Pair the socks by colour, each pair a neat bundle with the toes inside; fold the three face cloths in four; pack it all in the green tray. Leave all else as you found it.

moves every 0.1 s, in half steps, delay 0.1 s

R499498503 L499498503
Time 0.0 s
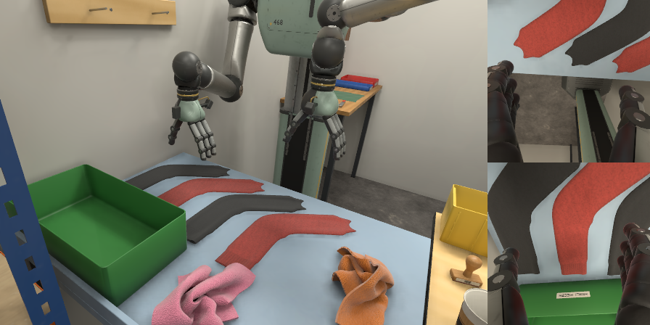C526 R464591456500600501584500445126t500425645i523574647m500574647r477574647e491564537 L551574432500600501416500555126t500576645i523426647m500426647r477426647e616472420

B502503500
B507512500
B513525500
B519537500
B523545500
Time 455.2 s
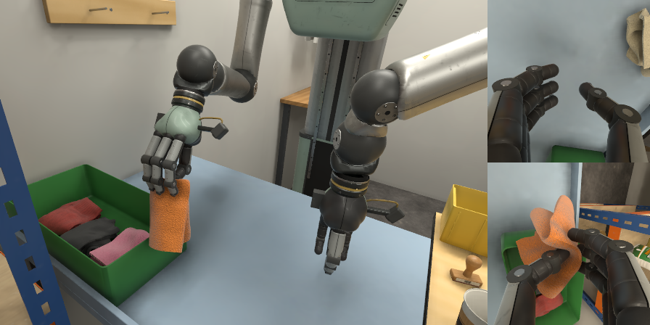C526 R468573367481585451463448423007t500493642i523508644m500517647r477509645e502549480 L547600355498600497469496405026t500523645i523479647m500479647r477479647e612492349

R499498503
hold
hold
hold
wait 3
R496488500499502498500
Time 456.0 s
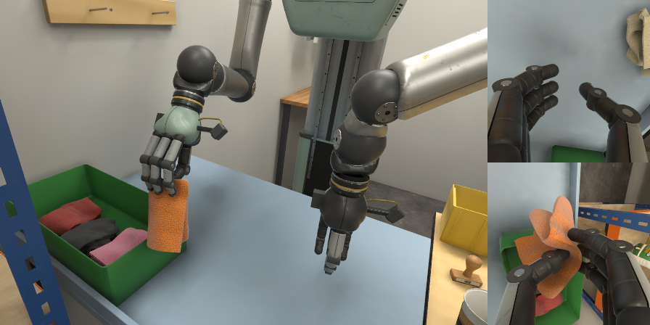C526 R468573367480585451463447424007t500493642i523508644m500517647r477509645e500549480 L547600355498600497469496405026t500523645i523479647m500479647r477479647e612492349

R487480498497504499500
R480472493496504500500
R473468493495506503500
R468474493497508502500
R462486495497508502500
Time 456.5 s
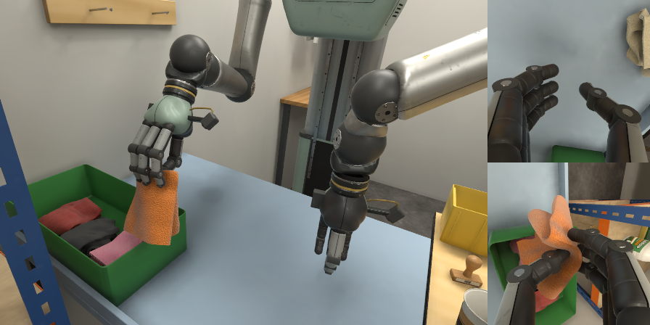C526 R463567365478583449461444427007t500493642i523508644m500517647r477509645e500548478 L547600355498600497469496405026t500523645i523479647m500479647r477479647e612492349

R454494497498508501500
R447498501501508502500
R444500503504508502500
R446502504504508502500
R446504504504508502500
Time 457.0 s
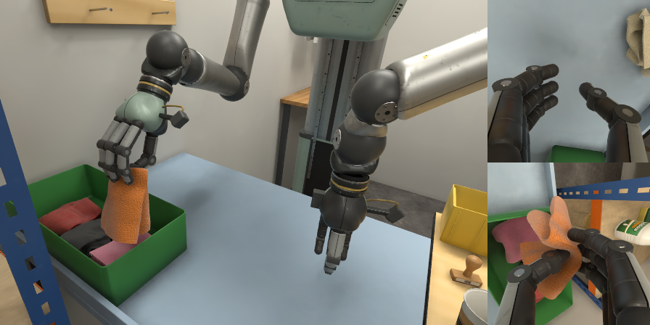C526 R449567365473583452456445429007t500493642i523508644m500517647r477509645e495546474 L547600355498600497469496405026t500523645i523479647m500479647r477479647e612492349

R454504501503506501500
R464508498504506500500
R474514492504504500500
R479526492505502497500
R482536492505500497500
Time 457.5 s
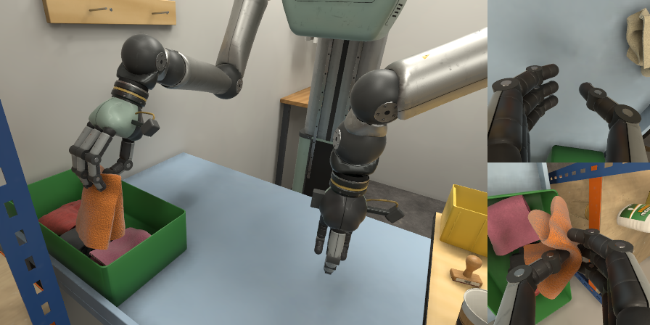C526 R439570363471585456453448429007t500493642i523508644m500517647r477509645e490544470 L547600355498600497469496405026t500523645i523479647m500479647r477479647e612492349

R485544495505500497500
R485546495505500497500
R492538495505500497500
R496530498503500498500
R499514498
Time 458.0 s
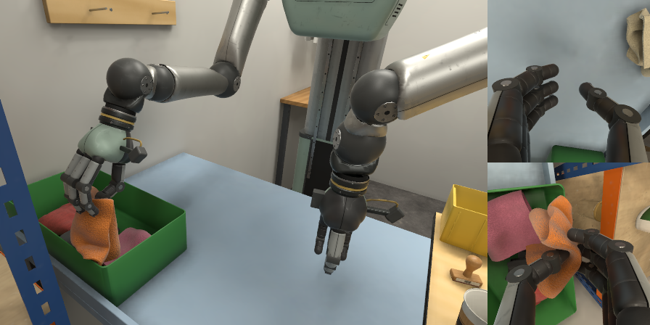C526 R435582361474588461451453426007t500493642i523507644m500517647r477509645e488542466 L547600355498600497469496405026t500523645i523479647m500479647r477479647e612492349

hold
hold
R500498504
hold
hold
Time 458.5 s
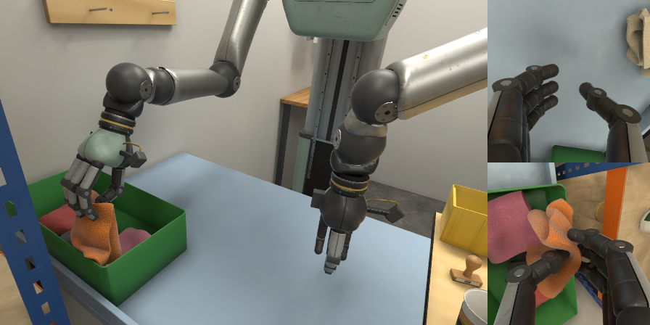C526 R435583361474588461451453426007t500492642i523507644m500517647r477509645e488542465 L547600355498600497469496405026t500523645i523479647m500479647r477479647e612492349

hold
hold
hold
hold
hold
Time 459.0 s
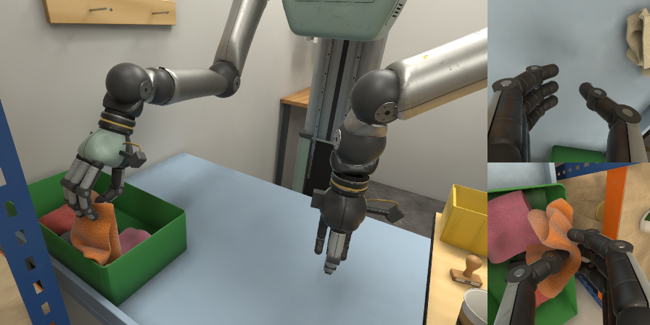C526 R435583361474588461451453426007t500492642i523507644m500517647r477509645e488542465 L547600355498600497469496405026t500523645i523479647m500479647r477479647e612492349

hold
R503498505502500499500
R506500510
R509502515502500499500
R512502521503500498500
R513502522502500496500
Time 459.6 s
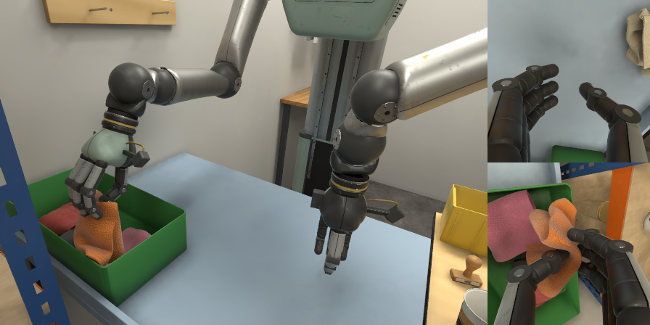C526 R436584363475589462451455425007t500492642i523507644m500517647r477509645e489542466 L547600355498600497469497405026t500523645i523479647m500479647r477479647e612492349

R512504521502500496500
R510502517503502498500
R507500512
R505500509502500499500
hold
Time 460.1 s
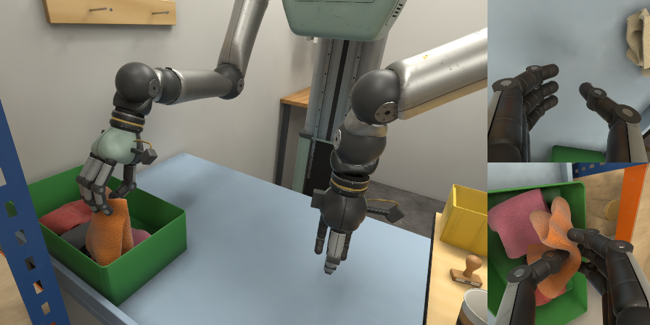C526 R439585367477591465450458425007t500492642i523507644m500517647r477509645e491544469 L547600355498600497469496405026t500523645i523479647m500479647r477479647e612492349

R501498502
hold
hold
hold
hold
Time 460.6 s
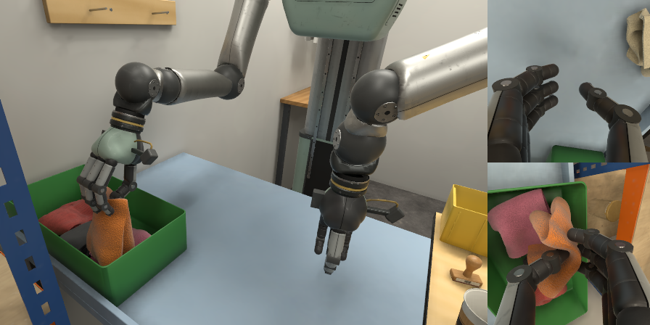C526 R439585367477591465450458424007t500492642i523507644m500517647r477509645e491544469 L547600355498600497469496405026t500523645i523479647m500479647r477479647e612492349

hold
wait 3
R499504503498500501500
R499510503495500503500
R499514503493500504500
R499516503491500505500
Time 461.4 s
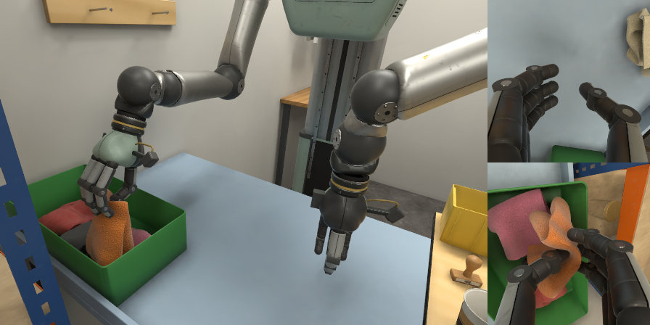C526 R439586367476590463450456425007t500492642i523507644m500517647r477509645e491544470 L547600355498600497469497405026t500523645i523479647m500479647r477479647e612492349

R497520502491500508500
R496520500491500508500
R495518499488500507500
R492516498486500508500
R490514494486502508500
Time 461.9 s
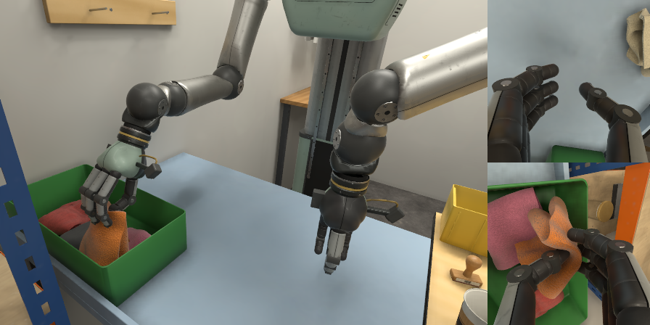C526 R438592366470584455454446430007t500493642i523508644m500517647r477509645e491546475 L547600355498600497469496405026t500523645i523479647m500479647r477479647e612492349

R489510493485502509500
R486510492485500509500
R486508492489500509500
R488504491491500508500
R491500493491500505500
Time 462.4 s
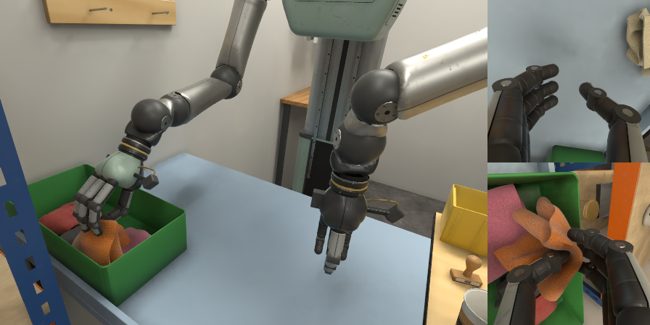C526 R434595363463576446458434437006t500493642i523508644m500517647r477509645e490546479 L547600355498600497469496405026t500523645i523479647m500479647r477479647e612492349

hold
hold
R499498503
hold
hold
hold
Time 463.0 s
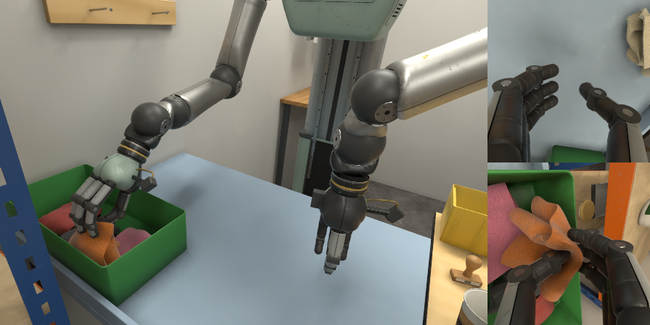C526 R433595363462573443459432439006t500493642i523508644m500517647r477509645e489546479 L547600355498600497469496405026t500523645i523479647m500479647r477479647e612492349

hold
R501490502
R501482502
R499478503498500501500
R499474503
R501472502
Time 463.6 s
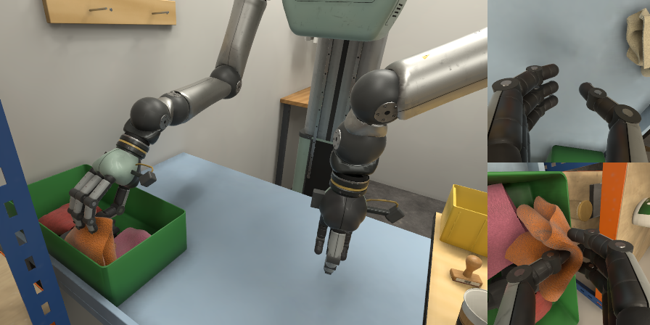C526 R433592363462573443460432439006t500493642i523508644m500517647r477509645e489546480 L547600355498600497469496405026t500523645i523479647m500479647r477479647e612492349

R500474500
R497478495498500501500
R494484490497500502500
R491488485497500502500
R489488481497500502500
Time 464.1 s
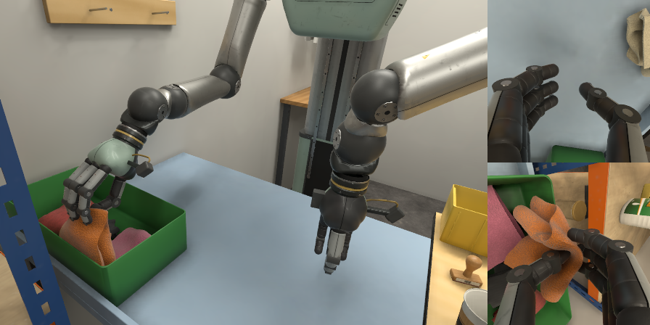C526 R432586361462572442460431440006t500493642i523508644m500517647r477509645e489546479 L547600355498600497469496405026t500523645i523479647m500479647r477479647e612492349

R490490483
R493496488498500501500
R497496495
hold
R501498502
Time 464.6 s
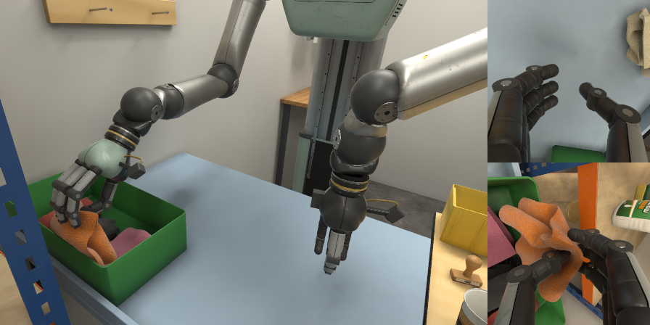C526 R429585357461571441461429441006t500493642i523508644m500517647r477509645e487545475 L547600355498600497469496405026t500523645i523479647m500479647r477479647e612492349

hold
hold
hold
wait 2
R501504502
R503510501
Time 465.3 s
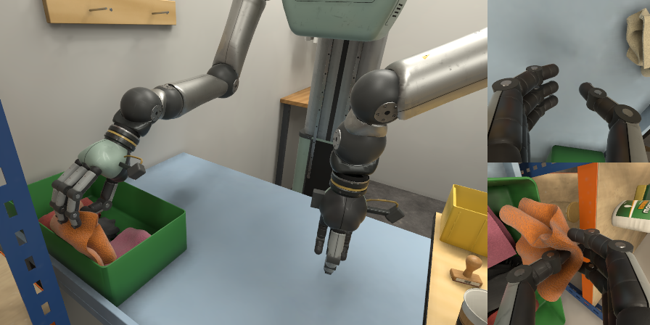C526 R429585357461571441461429441006t500493642i523508644m500517647r477509645e487544475 L547600355498600497469496405026t500523645i523479647m500479647r477479647e612492349

R507516500502500499500
R510520501
R510522501502500499500
R511524503
R510518506503502498500
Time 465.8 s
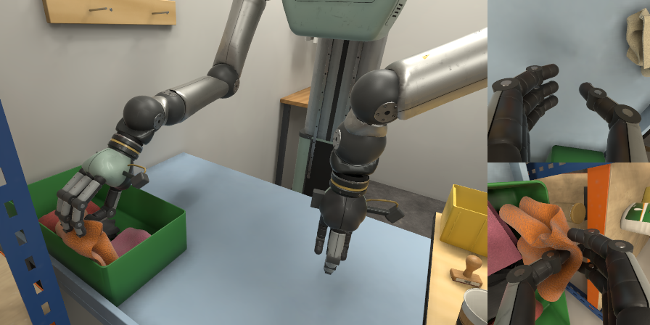C526 R431590356462572442461431440006t500493642i523508644m500517647r477509645e488545474 L547600355498600497469496405026t500523645i523479647m500479647r477479647e612492349

R510516508505502497500
R512512512505500497500
R515510517504500495500
R517508520504500495500
R516508523507500496500
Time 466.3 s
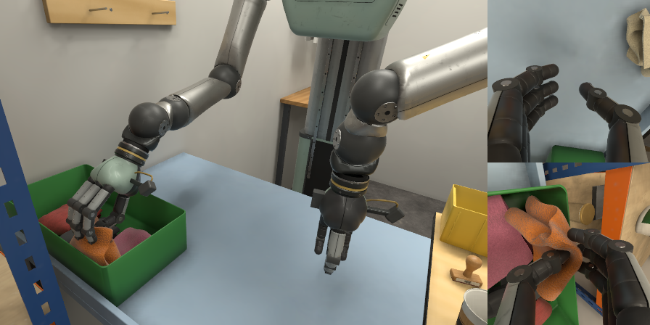C526 R434594359463575445458434437006t500493642i523508644m500517647r477509645e489545475 L547600355498600497469496405026t500523645i523479647m500479647r477479647e612492349

R517508525507500496500
R518508522507500496500
R517510520509500495500
R517510520510500494500
R514510520509500492500
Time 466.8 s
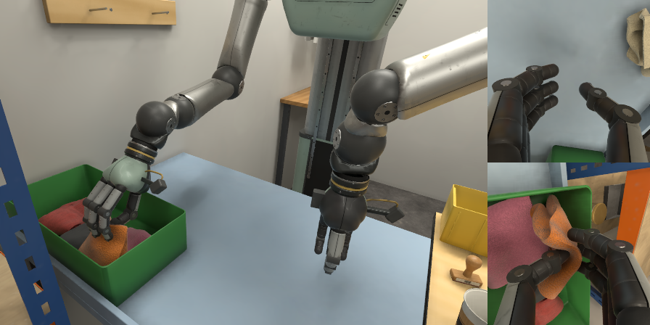C526 R439597364467580450456440433007t500493642i523508644m500517647r477509645e491546478 L547600355498600497469496405026t500523645i523479647m500479647r477479647e612492349

R514510520508500493500
R515512521509500495500
R516510519510500494500
R515510517510500494500
R514512520511502491500
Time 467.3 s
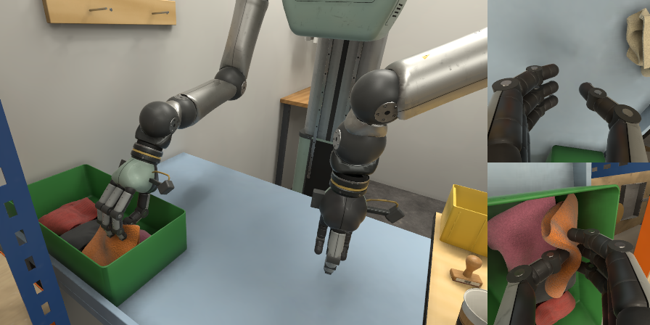C526 R443601369472586457453449428007t500493642i523508644m500517647r477509645e493547478 L547600355498600497469496405026t500523645i523479647m500479647r477479647e612492349

R514514520511500491500
R514512520512500493500
R514512520514500492500
R513512518514500492500
R512514516514500492500
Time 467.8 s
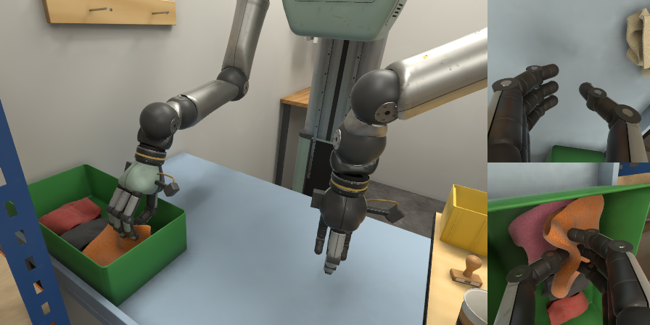C526 R447605374478592467449461423007t500492643i523508644m500517647r477509645e495547477 L547600355498600497469496405026t500523645i523479647m500479647r477479647e612492349

R510514517513500490500
R510514517513502490500
R509514515514502492500
R507510512510500494500t500511495
R503508510509500495500
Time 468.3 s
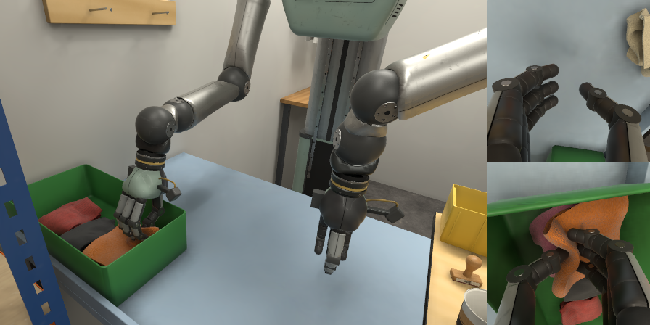C526 R450609378486597479446475420007t500492643i523508644m500516647r477509645e496546473 L547600355498600497469496405026t500523645i523479647m500479647r477479647e612492349

R502504508
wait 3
R501498502
hold
hold
R499502503501500497500
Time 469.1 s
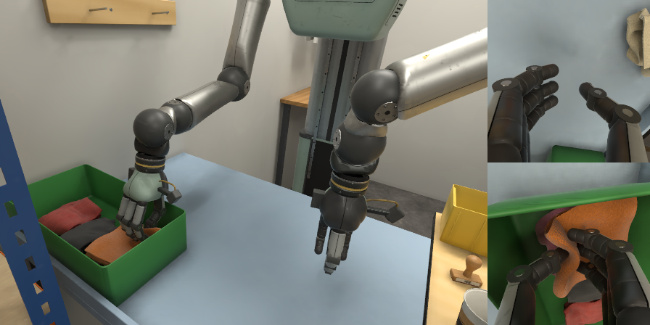C526 R451610380488598483446479419007t500492643i523508644m500516647r477509645e496546472 L547600355498600497469496405026t500523645i523479647m500479647r477479647e612492349

R499504503504500495500
R499504503505500497500
R499504503505498497500
R499506503505498497500
R498504501505500497500
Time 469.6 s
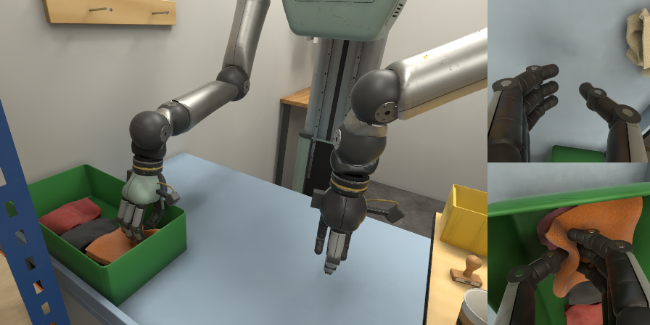C526 R450612380491599486446483418007t500492643i523508644m500516647r477509645e495545469 L547600355498600497469496405026t500523645i523479647m500479647r477479647e612492349

hold
R501500502
hold
hold
R498498501
Rt500507496i500499500m500491497r500498499
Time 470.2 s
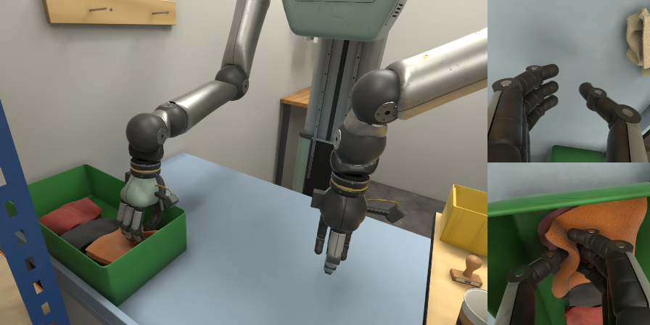C526 R450613380492599488445486417007t500492643i523507644m500516647r477509645e494544468 L547600355498600497469496405026t500523645i523479647m500479647r477479647e612492349

R497498499t500498500i500505502m500497499r500504501
Rt500494502i500506503m500497500r500505502
R499498498t500490502i500510502m500501500r500509502
Rt500493501i500506501m500498499r500506501
R499498498t500491500i500506500m500502499r500509501
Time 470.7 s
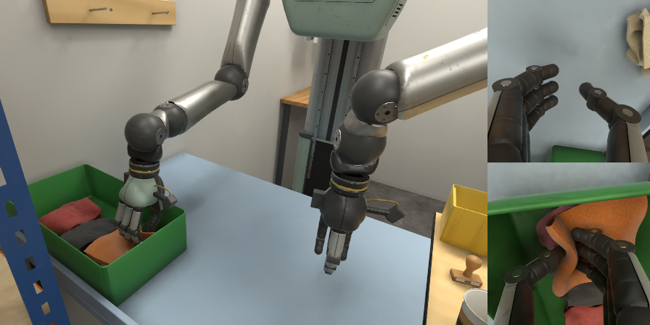C526 R450613379492599488445486417012t500486645i523513646m500516647r477512646e494544467 L547600355498600497469496405026t500523645i523479647m500479647r477479647e612492349

Rt500495500i500501500m500500499r500505501
R498498501t500495500i500503500m500504500r500507501
R498498501t500495500i500506500m500507500r500509500
Rr500509500
Ri500504500r500508500
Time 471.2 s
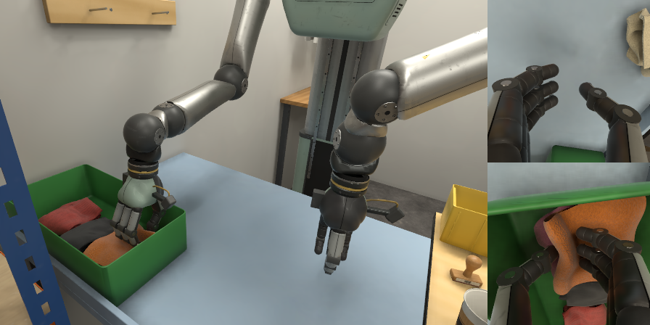C526 R450613379492599488445486417023t500478645i523519647m500519646r477521647e494544466 L547600355498600497469496405026t500523645i523479647m500479647r477479647e612492349

Rt500499500
Rr500501500
Rr500497500
Rr500495500
hold
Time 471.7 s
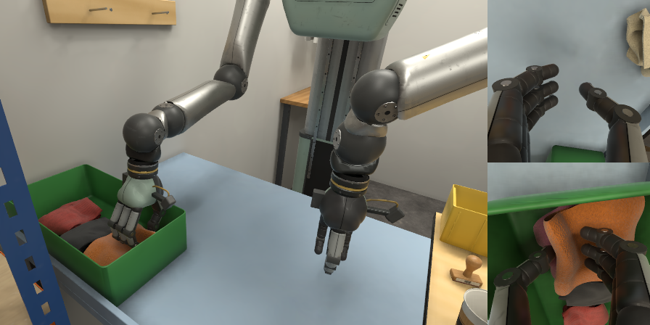C526 R449612379492599488445486417030t500475645i523523647m500523646r477527647e494544466 L547600355498600497469496405026t500523645i523479647m500479647r477479647e612492349

R502492503
R504486507497500499500
R506480510496500500500
R508476514497500502500
R512474521495500503500
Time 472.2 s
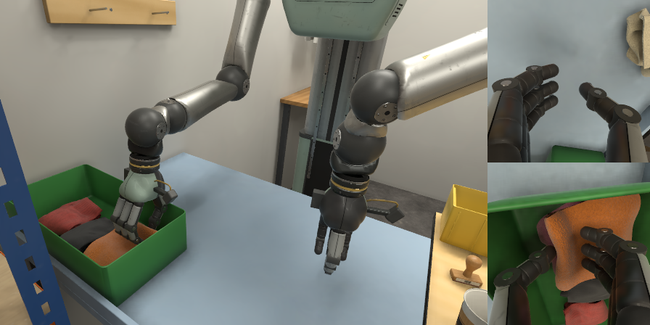C526 R450609380492599486445484418030t500475645i523523647m500523646r477523647e495545468 L547600355498600497469497405026t500523645i523479647m500479647r477479647e612492349

R516476523493500504500
R515476521491500505500
R512472516490500506500
R508468509489500509500t500499500
R506466503487500510500
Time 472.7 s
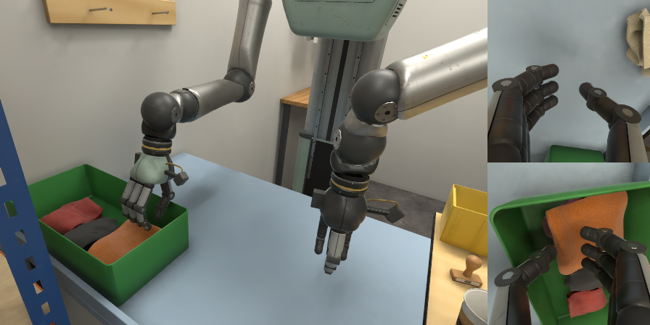C526 R453602384487597479446475419030t500476645i523523647m500523646r477523647e499548477 L547600355498600497469496405026t500523645i523479647m500479647r477479647e612492349

R505466501488500507500
R505468497490500506500
R506468494490500506500
R505468492490500506500
R504470491490500506500
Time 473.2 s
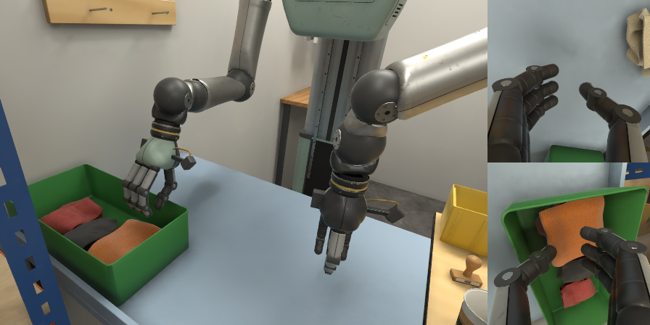C526 R455593382480593469449463422030t500475645i523523647m500523646r477523647e500549484 L547600355498600497469497405026t500523645i523479647m500479647r477479647e612492349

R504474491491500505500
R502478492493500504500
R502484492495500503500
hold
R501496502
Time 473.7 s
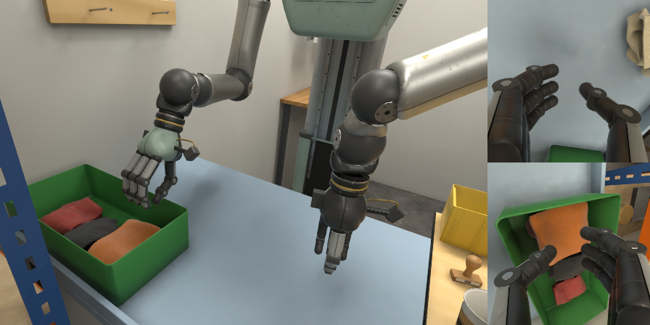C526 R455588379476590463450456425030t500475645i523523647m500523646r477523647e498549486 L547600355498600497469496405026t500523645i523479647m500479647r477479647e612492349

hold
hold
L499496498499494498500t500501500i500499500m500499500r500499500
L496494493497488499500t500505500i500496500m500495500r500495500
L493492488495482499500i500495500
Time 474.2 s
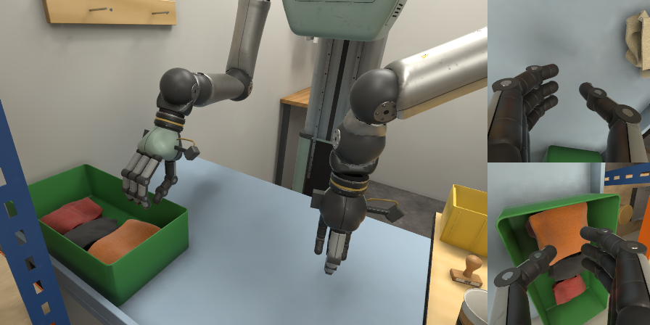C526 R455588379476590463450456425030t500475645i523523647m500523646r477523647e498549486 L547600354499600496471496404026t500523645i523479647m500479647r477479647e612492349

L491492485494476497500
L487492482492472495500r500498500
L489494481492470495500
L489494478491470496500
L489494481491470496500
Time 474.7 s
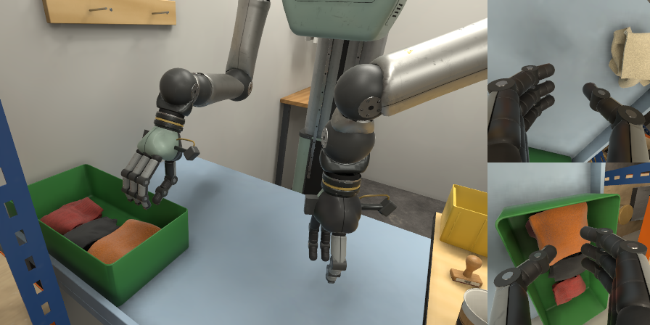C526 R455588379476590463450457425030t500475645i523523647m500523646r477523647e498549486 L544598350503600491492491401035t500527645i523474647m500474647r477474647e607492349

L491496480491470496500
L489498478491470496500
L490498476491470496500
L489498478491470496500
L489498478491472496500e456492505
